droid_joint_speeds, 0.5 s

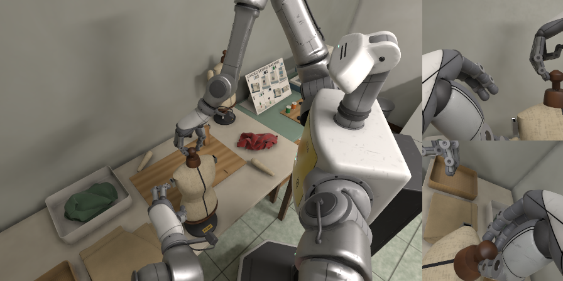R joints 149 41 -147 140 22 -21 139, 472 -12 495, 0 0 -100, 87 49 0, 21, tips 16 33 135, 26 72 136, 7 69 135, -11 44 71. L joints 51 92 -68 127 -123 -16 -122, 477 163 458, 15 -80 -59, -74 30 -60, 61, tips 12 -13 134, 25 -89 135, 7 -89 136, -11 -44 71. Torso joints 916. Base. Camera 260 516 1063, 19 -70 -69, -97 -24 -3

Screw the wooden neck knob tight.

[-0.42, 0.37, 0.20, -0.38, -0.62, 0.83, -0.84, 0.75, -0.003, -0.018, 0.005, 0.002, 0.015, 0.003, 0.000, 0.010, 0.001, 0.000, 0.000, 0.000, 0.00, 0.00, 0.00, 0.00, 0.00, 0.00, 0.00, 0.41, 0.000, 0.000, 0.000, 0.000, 0.000, 0.000, 0.000, 0.000, 0.000, 0.000, 0.000, 0.000, 0.000, 0.000, 0.000, 0.000]
